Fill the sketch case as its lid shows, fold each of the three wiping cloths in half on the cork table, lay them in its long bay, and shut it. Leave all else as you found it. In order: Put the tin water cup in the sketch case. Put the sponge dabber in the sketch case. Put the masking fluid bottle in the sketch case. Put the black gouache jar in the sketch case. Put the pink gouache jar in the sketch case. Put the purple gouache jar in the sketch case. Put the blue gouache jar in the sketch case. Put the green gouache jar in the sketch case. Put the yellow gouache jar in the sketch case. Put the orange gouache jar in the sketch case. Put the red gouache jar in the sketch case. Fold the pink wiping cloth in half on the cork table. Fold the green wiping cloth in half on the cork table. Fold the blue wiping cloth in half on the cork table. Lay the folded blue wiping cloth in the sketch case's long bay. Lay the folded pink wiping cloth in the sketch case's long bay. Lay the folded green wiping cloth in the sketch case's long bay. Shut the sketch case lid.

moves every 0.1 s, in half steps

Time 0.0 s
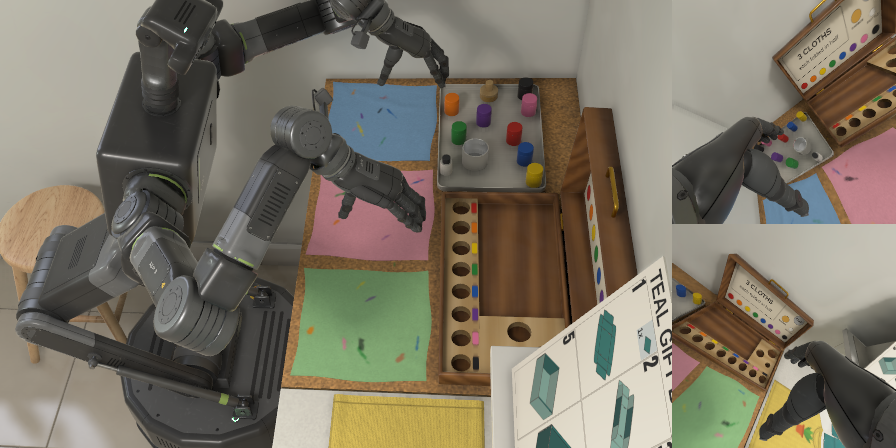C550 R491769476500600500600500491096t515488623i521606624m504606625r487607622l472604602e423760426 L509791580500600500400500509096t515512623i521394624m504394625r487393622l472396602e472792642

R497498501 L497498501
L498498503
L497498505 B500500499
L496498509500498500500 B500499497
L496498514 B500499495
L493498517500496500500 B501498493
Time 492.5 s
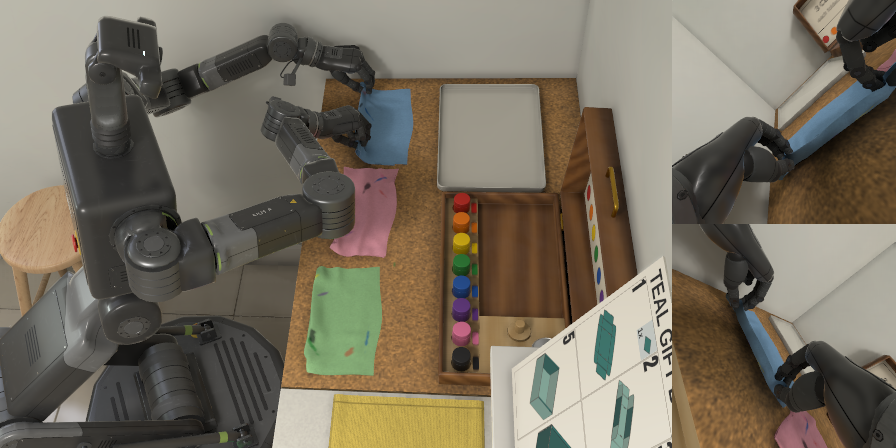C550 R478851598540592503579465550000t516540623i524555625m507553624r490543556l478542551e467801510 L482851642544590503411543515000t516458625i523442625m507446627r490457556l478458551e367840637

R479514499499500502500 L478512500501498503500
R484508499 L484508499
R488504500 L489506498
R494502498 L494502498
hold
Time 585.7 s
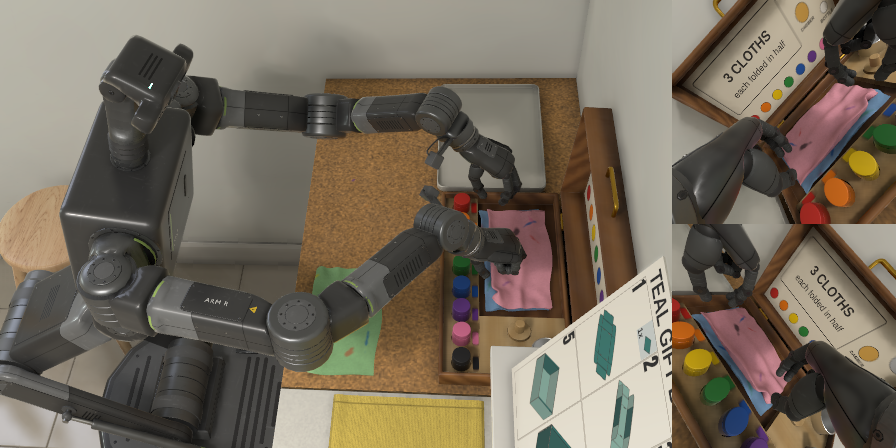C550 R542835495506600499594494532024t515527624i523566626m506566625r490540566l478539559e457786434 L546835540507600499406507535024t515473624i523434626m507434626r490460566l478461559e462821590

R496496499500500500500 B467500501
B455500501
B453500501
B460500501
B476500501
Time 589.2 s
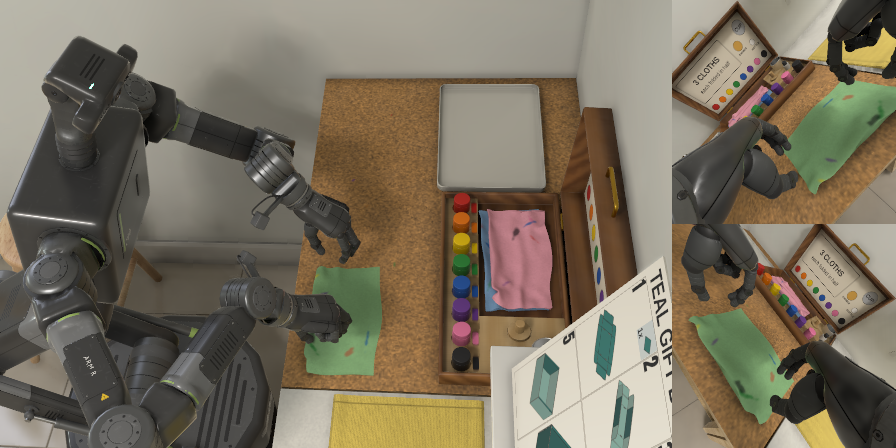C550 R459840466504600501595496532032t515523624i523571626m506570625r490540566l478539559e397788389 L464840512503600499406503534032t515476624i523430626m507430626r490460566l478461559e431839584

R449540486 L450538484
R462536492 L462536492
R472530496 L472530496
R482518498 L482520498
R488510500 L490510501
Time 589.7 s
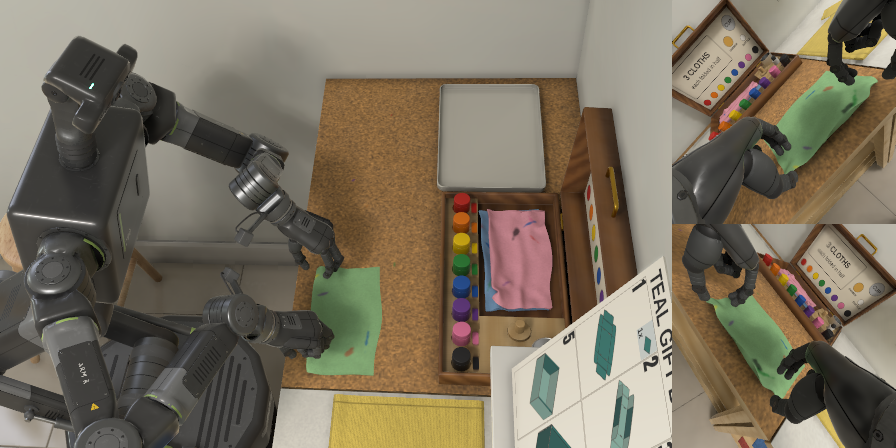C550 R452848464503600501595497532032t515523624i523571626m506570625r490540566l478539559e390791386 L457848510503600499406503534032t515476624i523430626m507430626r490460566l478461559e426845584

R494504501 L494504501
hold
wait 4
L501498503
R499498504 L499498504
hold
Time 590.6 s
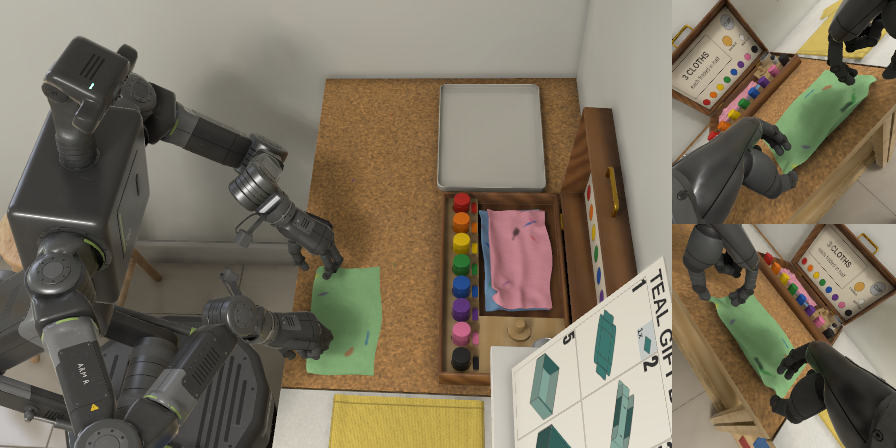C550 R452848464503600501595497532032t515523624i523571626m506570625r490540566l478539559e390792386 L457848510503600499406503534032t515476624i523430626m507430626r490460566l478461559e425845584

hold
hold
L499500502
R499502502 L499504502
R499506502 L501508503
R500512500499500502500 L499514504
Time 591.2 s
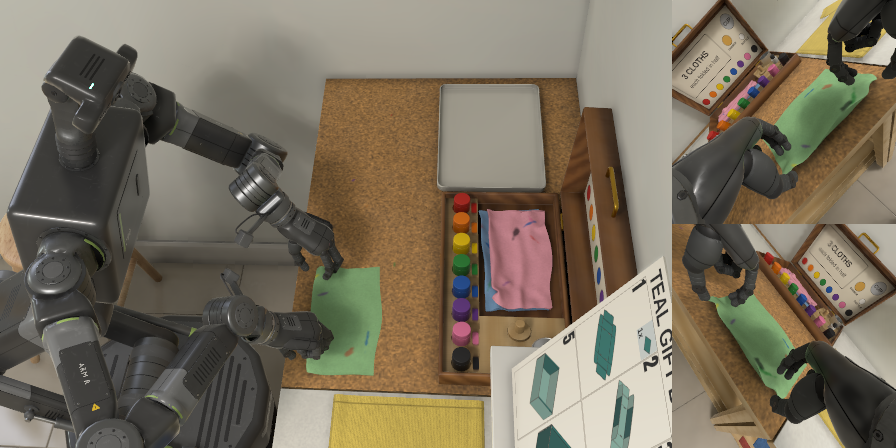C550 R452849464503600501595497532032t515523624i523571626m506570625r490540566l478539559e390792386 L457849511503600499406503534032t515476624i523430626m507430626r490460566l478461559e425845585

R500516500 L501518506499500502500
R500518500 L501520506
R500518500 L501520506
R500518500 L500520507
R500516500500500500500 L499520504
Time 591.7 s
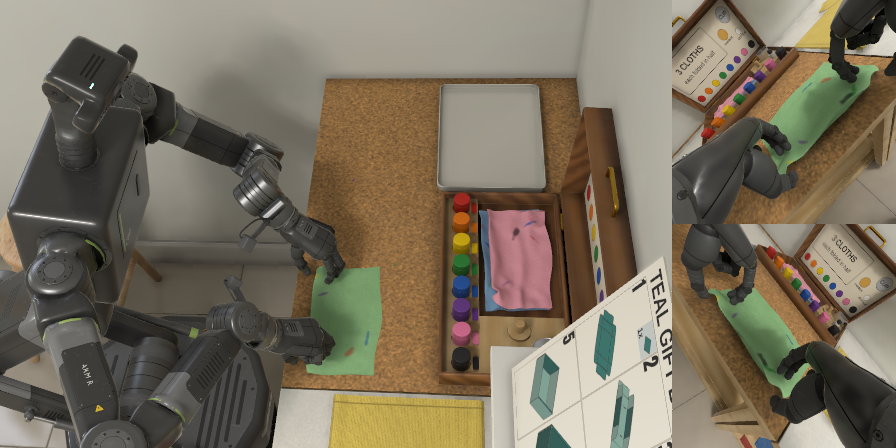C550 R452854464502600500595498532032t515523624i523571626m506570625r490540566l478539559e390794387 L457854511502600499406502534032t515476624i523430626m507430626r490460566l478461559e422847587

R498512499 L499514504
R498510499 L501510503
L499508504
R499504502 Li500499499
R499502502 L498504503
